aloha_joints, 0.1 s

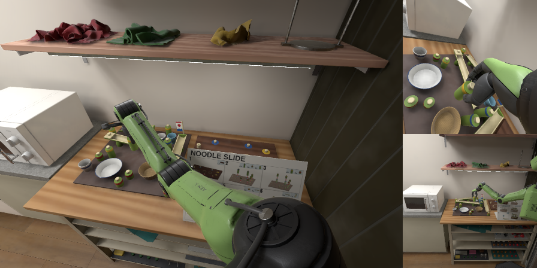R joints 52 12 65 -81 12, 718 -290 208, 0 -1 -100, 95 -32 0, 29, tips 15 25 124, 23 69 125, 6 68 125, -10 44 55. Torso joints 765. Base. Head -49 39. Camera 107 -64 702, 51 -59 -63, -75 -66 0
[0.908, 0.208, 1.138, -1.416, 0.201, 0.30, 0.015, 0.025, 0.124, 0.023, 0.069, 0.125, 0.006, 0.068, 0.125, -0.010, 0.044, 0.055, 0.765, 0.000, 0.000, 0.000, -0.855, 0.684]

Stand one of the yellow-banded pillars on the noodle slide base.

[0.820, 0.276, 1.331, -1.544, 0.302, 0.14, 0.016, 0.037, 0.121, 0.022, 0.061, 0.124, 0.006, 0.064, 0.123, -0.010, 0.044, 0.055, 0.765, 0.000, 0.000, 0.000, -0.854, 0.684]
